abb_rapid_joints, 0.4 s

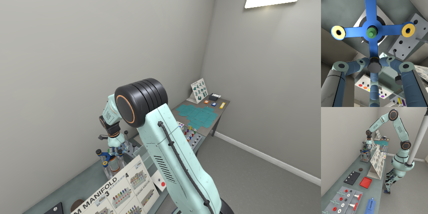R joints 0 27 100 0 47 82, 499 0 214, 0 0 -100, 14 -99 0, 23, tips 0 -20 146, 17 10 146, -17 9 146. Torso joints 309. Base. Camera 29 143 804, 57 -63 -53, -74 -67 0
MoveAbsJ [0.0,27.4,100.3,-0.1,47.4,82.0], vmax, fine, tool0;
g_MoveTo 23.3;
Set_thumb [0.0,-19.8,146.1];
Set_index [17.2,10.1,146.1];
Set_middle [-16.8,9.5,146.4];
Set_torso [309.3];
Set_base [0.0,0.0,0.0];

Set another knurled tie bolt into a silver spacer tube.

MoveAbsJ [-0.1,27.5,100.2,0.0,47.2,130.2], vmax, fine, tool0;
g_MoveTo 8.2;
Set_thumb [0.0,-7.8,141.0];
Set_index [0.8,1.7,137.3];
Set_middle [0.0,-0.2,137.3];
Set_base [0.0,0.1,0.0];
